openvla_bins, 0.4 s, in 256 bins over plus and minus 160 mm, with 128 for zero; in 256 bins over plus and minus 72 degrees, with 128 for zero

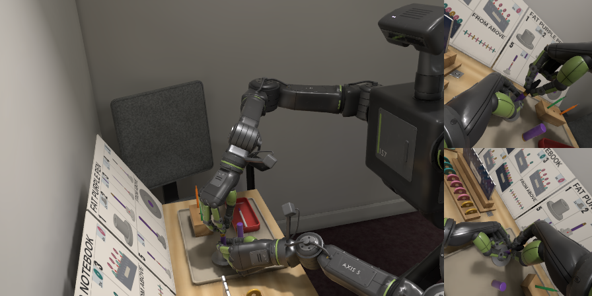R 1 190 1095, 8 91 40, -73 33 -60, 4, tips 15 35 125, 23 52 125, 7 57 126, -10 40 66, -22 39 59. L 10 235 1115, -50 -4 86, 84 -27 48, 0, tips 15 -41 122, 16 -62 125, 7 -45 63, -10 -43 56, -22 -42 51. Base. Camera 723, -7 -91 -41

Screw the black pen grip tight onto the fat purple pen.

128 128 128 133 201 160 0 129 134 125 128 124 127 127 124 126 128 128 126 128 128 126 128 128 128 128 128 128 0 128 129 129 128 128 128 128 128 128 128 128 128 128 128 128 128 128 128
